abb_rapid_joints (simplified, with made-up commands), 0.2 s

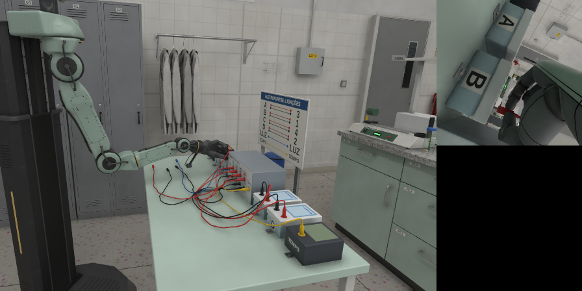R joints -38 12 91 -8 -24 -72, 667 401 96, 97 -4 -26, 5 100 4, 0, tips 22 43 129, 26 66 131, 8 54 76, -13 51 67. Torso joints 604. Base. Camera 874 -1022 528, -18 95 -25, 98 20 3
MoveAbsJ [-38.3,12.3,90.7,-7.6,-23.9,-71.6], v10, fine, tool0;
g_MoveTo 0.0;
Set_thumb [22.1,42.6,128.5];
Set_index [26.3,65.9,131.4];
Set_middle [8.1,54.4,75.5];
Set_ring [-13.5,51.4,67.4];
Set_torso [603.9];
Set_base [0.0,0.0,0.0];

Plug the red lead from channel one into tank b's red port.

MoveAbsJ [-38.1,12.2,89.5,-7.5,-22.8,-71.7], v50, fine, tool0;
g_MoveTo 0.5;
Set_thumb [24.9,58.0,120.5];
Set_index [27.6,50.7,121.3];
Set_middle [8.1,54.5,75.4];
Set_ring [-13.5,51.4,67.5];
